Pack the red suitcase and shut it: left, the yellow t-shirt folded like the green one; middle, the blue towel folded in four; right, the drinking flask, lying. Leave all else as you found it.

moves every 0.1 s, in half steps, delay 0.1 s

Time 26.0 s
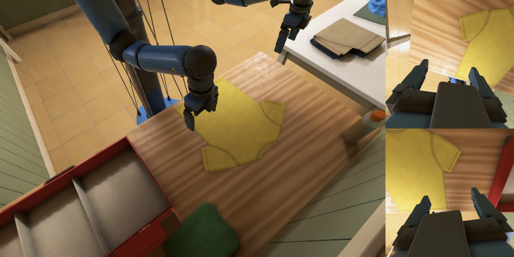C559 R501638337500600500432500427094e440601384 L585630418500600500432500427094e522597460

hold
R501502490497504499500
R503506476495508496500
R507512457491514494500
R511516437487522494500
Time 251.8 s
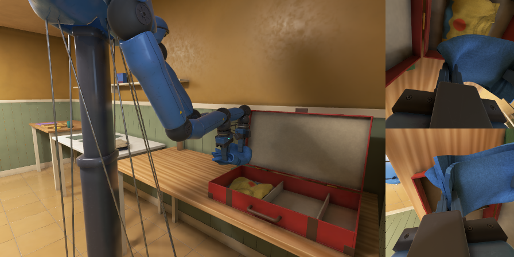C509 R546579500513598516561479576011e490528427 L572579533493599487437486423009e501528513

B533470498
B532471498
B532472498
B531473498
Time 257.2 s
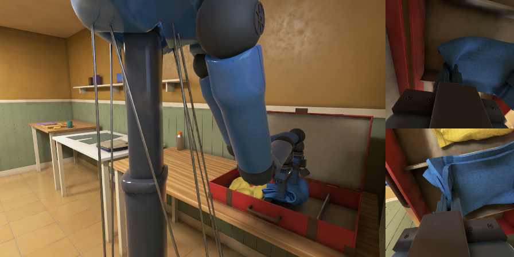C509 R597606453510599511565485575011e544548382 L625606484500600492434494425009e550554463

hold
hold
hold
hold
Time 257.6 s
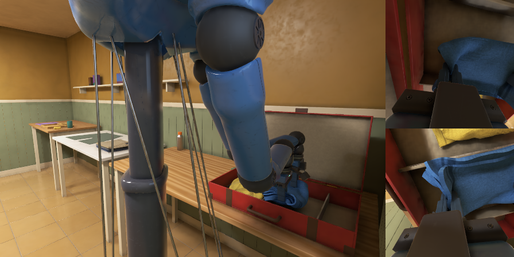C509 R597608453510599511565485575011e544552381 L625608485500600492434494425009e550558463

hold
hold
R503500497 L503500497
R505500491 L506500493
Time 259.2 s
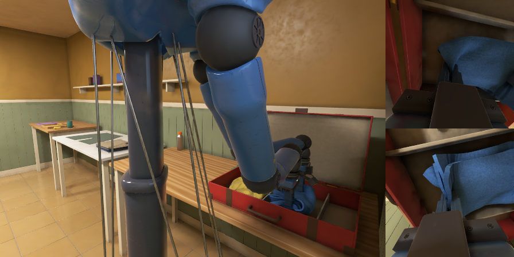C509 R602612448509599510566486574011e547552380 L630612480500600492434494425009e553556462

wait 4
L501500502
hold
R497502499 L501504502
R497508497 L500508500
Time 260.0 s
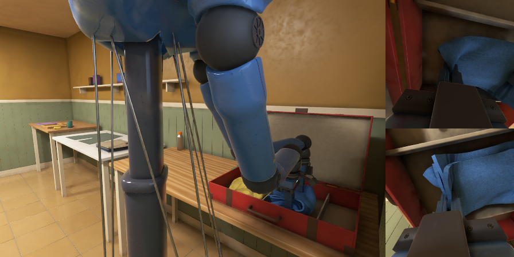C509 R603612448509599510566486574011e547552380 L630612480500600492434494425009e554556462

R497510497 L500508500
R497510497 L500510500
R497510497 L501510502
R497512497 L501510502
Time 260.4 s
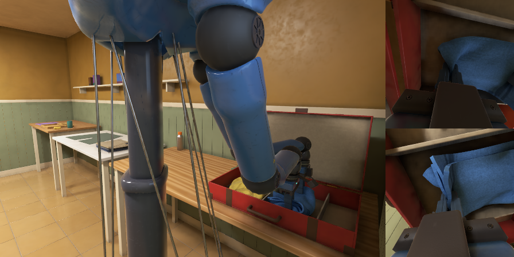C509 R602614448509599510566486574011e546552380 L630615480500600492434494425009e553556462

R497512497 L501510502
R497510497497502503500 L500510500
R497510497 L500510500
R497510497 L501510502
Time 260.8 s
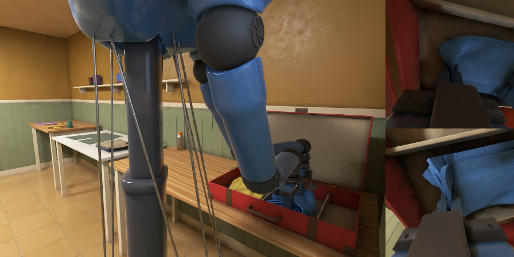C509 R602617448509599510566487574011e547552380 L630617480500600492434494425009e553556462

R497512497 L501510502
R496512495 L501510502
R496510495 L501510502
R496510495 L501510502504500498500
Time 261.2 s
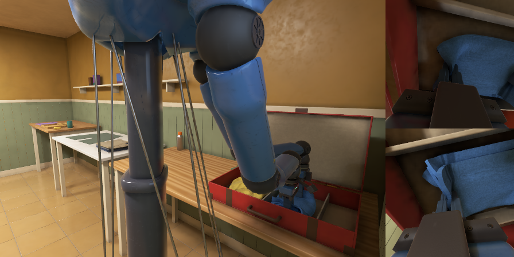C509 R602619447509599510566487574011e547552380 L630619480500600492434494426009e553556462

R497510497 L501510502
hold
R497504497
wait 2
R493502492495500504514 L504506505503500497514
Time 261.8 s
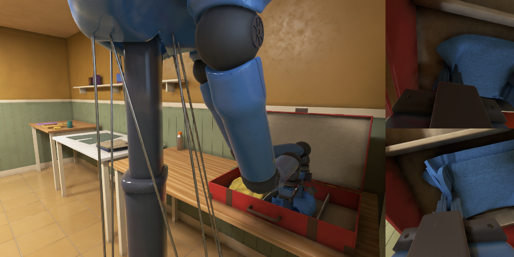C509 R602620447509599510566487574011e547552380 L630620480500600493434495425010e553556462

R488502487495500504526 L507506508506500493526
R488502486495502504500 L508504510508500493500
R486502482493502505538 L511502511508498493538
R492496490 L507502508507498495500
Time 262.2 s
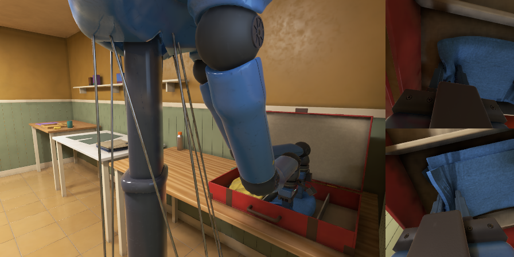C509 R600620445507599508566490574041e545553379 L632620481504600496434500425042e553557461

R493498492498500501519 L505500507505500496518
R493498492498500501500 L507498506505500496500
R493496492 L507498506505500496500
R496498495498500501500 L504498505503500497500
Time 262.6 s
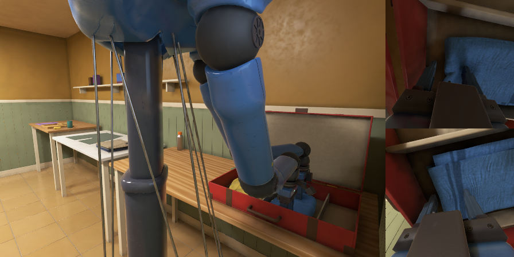C509 R598620443507600507566491574060e545554378 L633620483507600500434504425060e552557461

R499498498 L501498502
R500488500 L500490500
R500476500 L500476500
R500460500 L500462500
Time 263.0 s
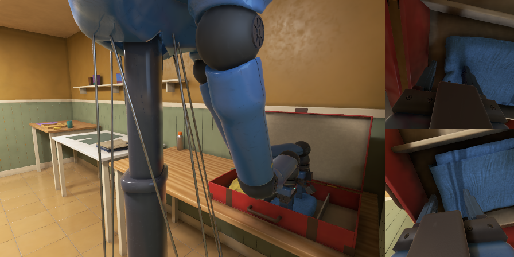C509 R598618443506600506566491574060e544554377 L634618483508600501434506425060e552557461

R500450500 L500450500
R500446500 L500446500502500499500
R500444500502500499500 L500446500503500497500
R500444500 L500446500
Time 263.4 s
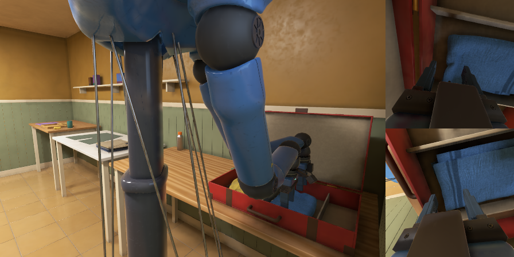C509 R598607443507600506566491574060e544554377 L634608483509600502434507425060e552557461

R500446500502500499500 L497444499502500499500
R501446502 L497444499504500498500
R500448500502500499500 L498448496503500497500
R500456500 L498458496
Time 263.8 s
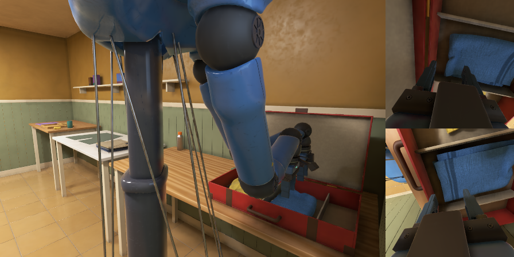C509 R598595443507599508566489574060e544554377 L633595483511599504434510425060e552557461

R500470500 L497470499502498499500
R500484500499500498500 L498484501
hold
hold
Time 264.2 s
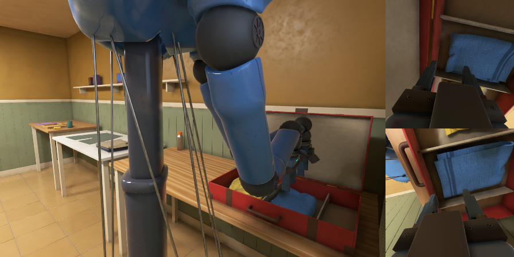C509 R598589443508599508566488574060e545553378 L633590483512599505435511425060e553557461

hold
L494494500502498495500
L484486502502496488500
R498500501 L474480504502494484500
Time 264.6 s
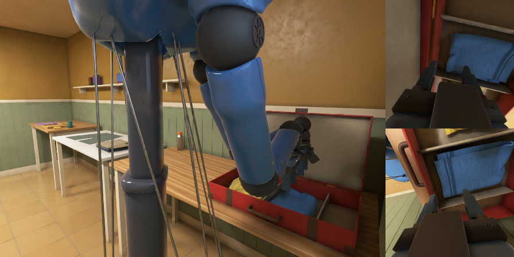C509 R598589443508599508566488574060e545553378 L632589483514599506436514424060e552557460

L465474505504492479500
L462472507505492476500
L464472506504490477500
L464472506504490479500
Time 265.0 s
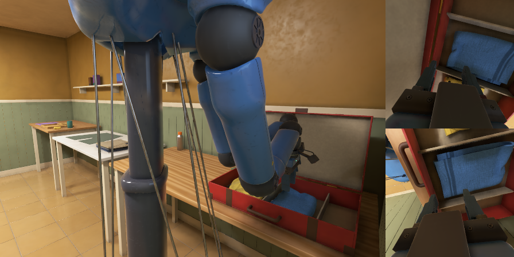C509 R598589443508599508566488574060e545553378 L624583484530595510444526421060e540562458

L464472506504492479500
L464472506504492477500
L465474505504490477500
L472478505504492483500
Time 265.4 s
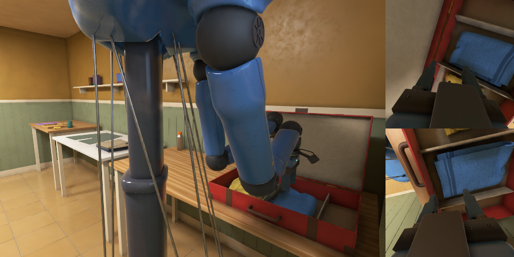C509 R598589443508599508566488574060e545553378 L616577486545588515455537419060e526565454

L480484504504496488500
L490492502501498493500
hold
hold
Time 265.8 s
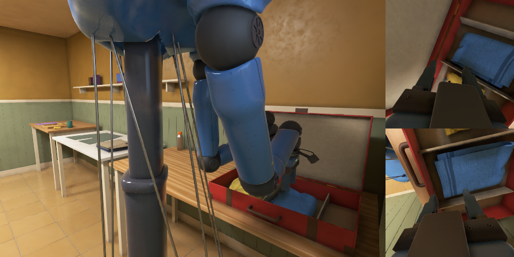C509 R598589443508599508566488574060e545553378 L613574486552584518461542418060e518565452

hold
B498503504
B495507510
B492512517
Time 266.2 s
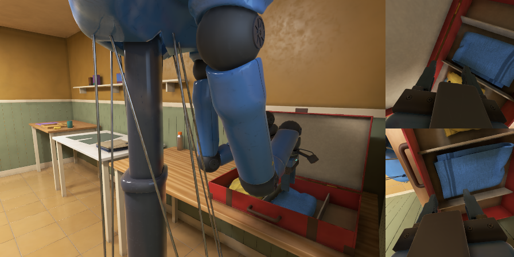C509 R597589445508599509565488575060e544553380 L611574489551584519462542417060e516565453

R497498503500500500500 B490516524
B486521531
B483525536
R497500503 B481528541
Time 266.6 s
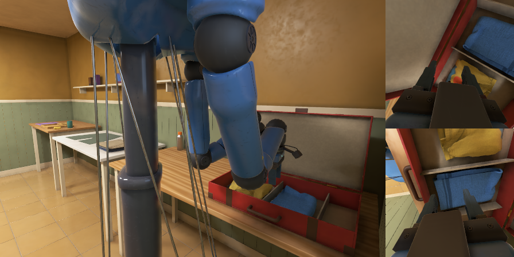C509 R588589460507599509559488580060e541553389 L598574505549584523469542415060e509565460

B479530546
B477533550
B475535553
B474536556
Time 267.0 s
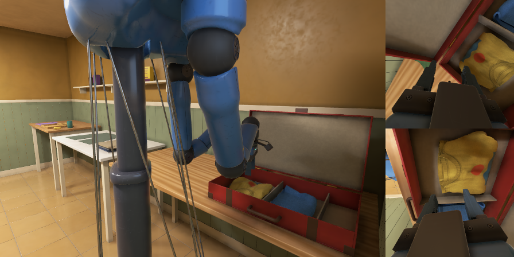C509 R567589487506599510547488588060e532553409 L571574532546584530481542411060e490565475

B473537558
B473538558
B473538557
B474537557
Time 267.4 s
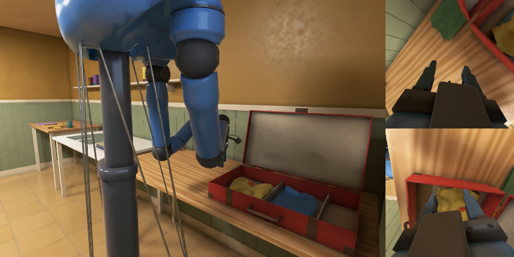C509 R536589515504599511530488595060e516553431 L532574560540584537498542409060e463565488

B474536555
B476534552
B478532549
B480530545
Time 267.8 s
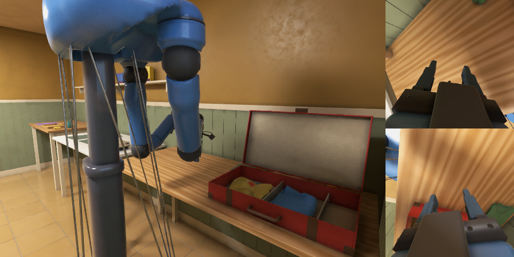C509 R503589535502599511514488598060e498553450 L492574579533584544513542410060e435565497

B482527540
B484522534
B487518528
B491514521
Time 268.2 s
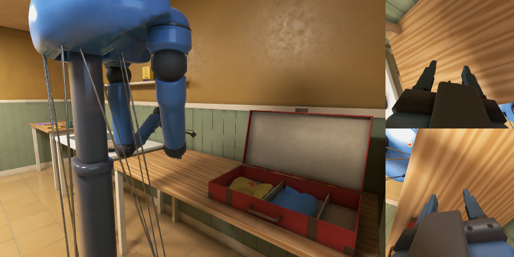C509 R479589546501599511502488599060e482553461 L462574588528584547524542412060e414565500

B494510514
B497505508
B501504505
B505508510
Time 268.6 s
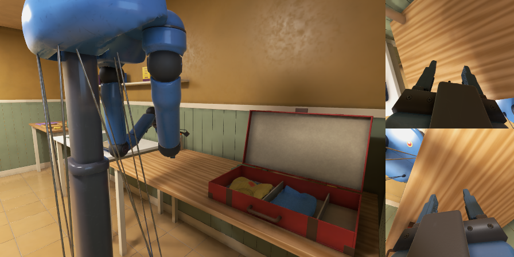C509 R470589549501599512498488599060e476553465 L452574591526584548527542413060e406565501

B510517522
B515526535
B520535545
B523543553
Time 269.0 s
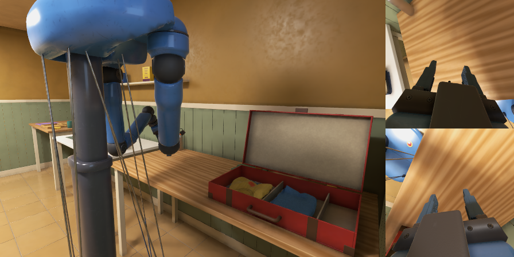C509 R458589564499599512488488599060e471553482 L435573604520584551536542417060e398565511

B526549561
B527552567
B529555572
B530557574
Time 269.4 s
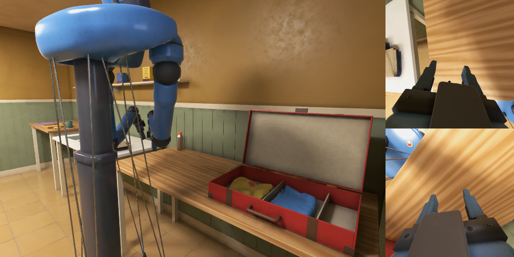C509 R429589590497599511471488595060e459553507 L400574625511584553550542424060e383565524

B530558575
B529557574
B528555571
B527551565
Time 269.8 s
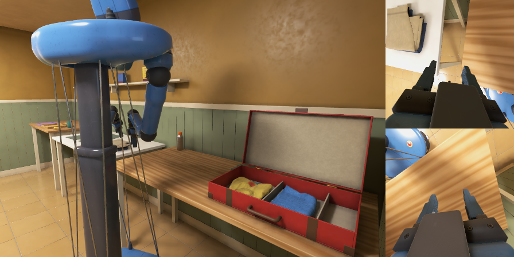C509 R381590616494599510448489584060e428553547 L343574643497584554568542439060e350565542

B524545558
B521538550
B517530541
B513522531
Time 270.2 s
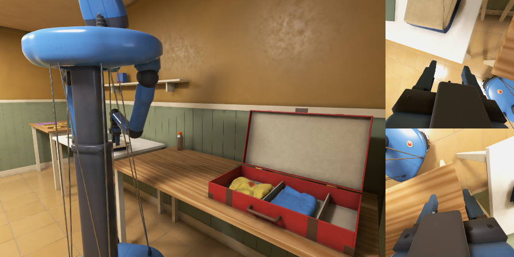C509 R350589625493599509436489576060e410553562 L310574646490584553576541450060e333565547

B508514519
hold
hold
hold
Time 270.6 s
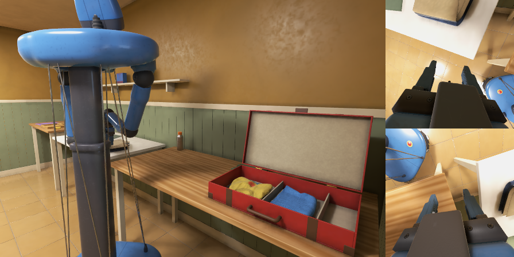C509 R340590627493599509432489573060e400553568 L299574646487584553578541453060e325565548

hold
hold
hold
hold
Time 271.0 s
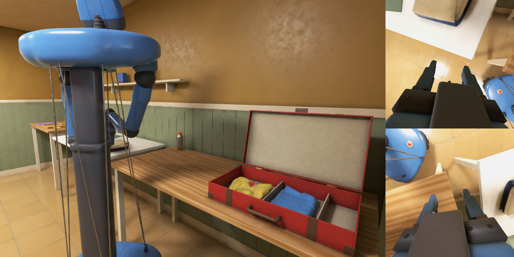C509 R342589627492599509432488573060e401553568 L300574645487584553578542454060e325565548

hold
hold
hold
R511498506502506504534
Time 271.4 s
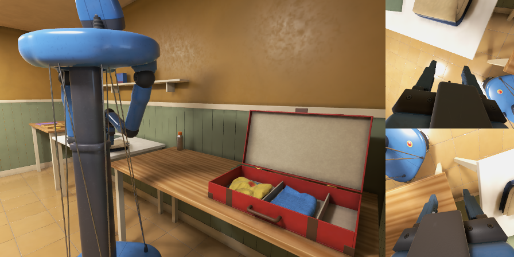C509 R341589627492599509432488573060e401553568 L300574646487584553578542454060e325565548

R524498516504512509500
R538498525506520515500
R549496530507526517500
R554496532508528519500
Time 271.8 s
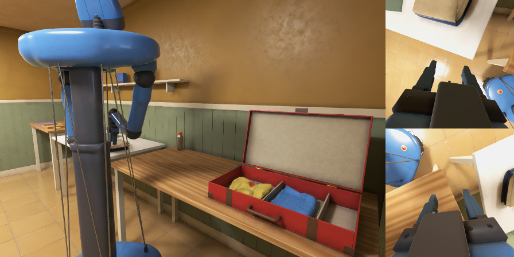C509 R348589631485598514443480580067e406556566 L300574646487584553578542453060e325565548

R555496534510528520500
R555496534509528518500
R553494535509526518500
R551494535508526519500
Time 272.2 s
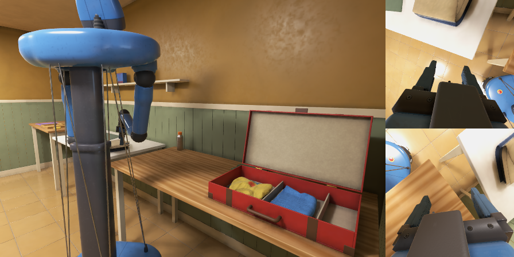C509 R360588638476594524465468588094e415560562 L300574645487584553578542453060e325565548

R553496535508528519500
R555496534509528518500
R555494534509528518500
R555494534510528520500
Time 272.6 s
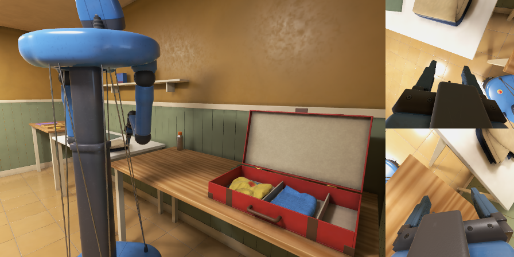C509 R372587646469588536489459590094e422562558 L300574646487584553578542453060e325565548

R555494534508528520500
R556494536508528519500
R556494536509528518500
R557494535509528518500
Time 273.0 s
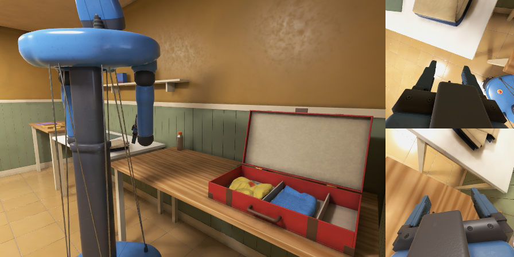C509 R384585654465580549515453587094e428564554 L300574646487584553578542454060e325565548

R557494533509526518500
R557492533509526518500
R557494533508528519500
R557494535508528519500
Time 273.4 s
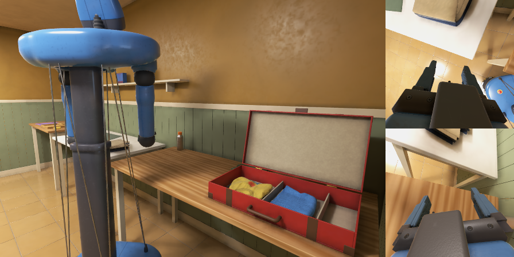C509 R397584662466571561540452578094e431564550 L300574646487584553578542454060e325565548

R557494535510528520500
R557494533510528520500
R558492532509528518500
R558492532508528519500
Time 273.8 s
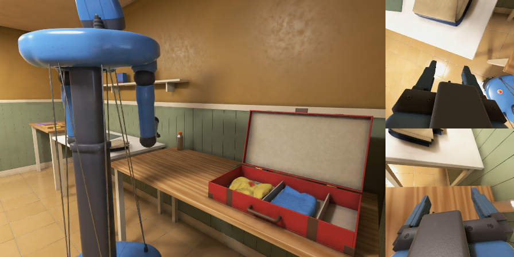C509 R410583669470562573562455564094e433565549 L300574646487584553578542453060e325565548

R559494534508528519500
R559494534509528518500
R558494532509528518500
R560492532509528518500
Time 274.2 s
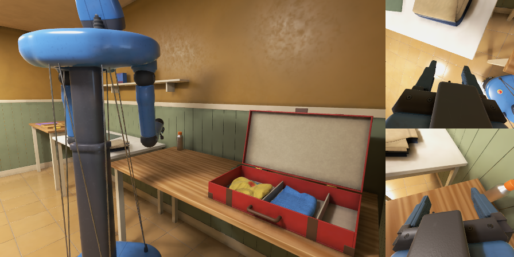C509 R424581677479553582580462546094e434564550 L300574646487584553578542454060e325565548

R561494533508528519500
R558494532508528519500
R560494532509528518500
R560494532509528518500
